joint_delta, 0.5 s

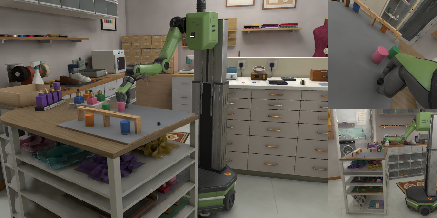R joints 34 0 61 -58 1, 675 -160 904, 0 0 -100, 100 -2 0, 9, tips 16 31 124, 16 65 125, 7 44 66, -10 42 59. Torso joints 826. Base. Camera 1829 921 1260, -80 -56 -24, -57 82 -2

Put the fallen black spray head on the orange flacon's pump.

R501500497501500491t499505501i499494501m499500508r500499507
